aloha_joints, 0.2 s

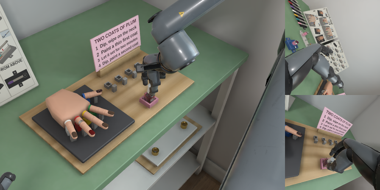R joints 87 96 -118 127 -140 62 -64, 414 -363 71, 0 1 -100, 70 -71 -1, 28, tips 17 25 124, 25 69 125, 6 69 125, -13 40 67. L joints -34 23 0 130 -88 22 -142, 441 168 267, 48 -86 15, -86 -43 28, 96, tips 17 13 122, 29 -106 123, 6 -107 125, -18 -107 121. Torso joints 682. Base. Camera 133 280 702, 31 -65 -69, -87 -49 8
[-0.600, 0.401, 0.007, 2.277, -1.529, 0.380, -2.474, 1.00, 0.017, 0.013, 0.122, 0.029, -0.106, 0.123, 0.006, -0.107, 0.125, -0.018, -0.107, 0.121, 1.510, 1.677, -2.056, 2.220, -2.451, 1.077, -1.122, 0.29, 0.017, 0.025, 0.124, 0.025, 0.069, 0.125, 0.006, 0.069, 0.125, -0.013, 0.040, 0.067, 0.682, 0.000, 0.000, 0.000]

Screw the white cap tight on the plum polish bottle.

[-0.600, 0.401, 0.006, 2.277, -1.530, 0.380, -2.473, 1.00, 0.017, 0.013, 0.122, 0.029, -0.106, 0.124, 0.006, -0.107, 0.125, -0.018, -0.107, 0.121, 1.510, 1.679, -2.056, 2.221, -2.452, 1.075, -1.125, 0.29, 0.017, 0.024, 0.124, 0.026, 0.068, 0.125, 0.006, 0.069, 0.125, -0.013, 0.041, 0.066, 0.682, 0.000, 0.000, 0.000]
